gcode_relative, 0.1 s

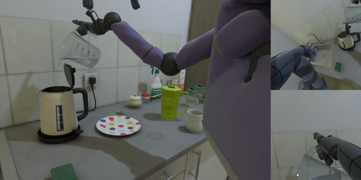R 693 -452 437, 78 7 -62, 35 -87 34, 0, tips 58 82 68, 26 20 53, 7 20 53. L 444 -41 507, 0 0 -100, -100 0 0, 83, tips 17 11 104, 26 -92 107, 7 -92 107. Camera 357 374 429, 6 -96 -26, -100 -8 5

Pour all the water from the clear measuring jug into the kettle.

T1 G91 G1 X0.5 Y0.5 Z0.5 A-0.2 B0.3 C0.0 S0.0
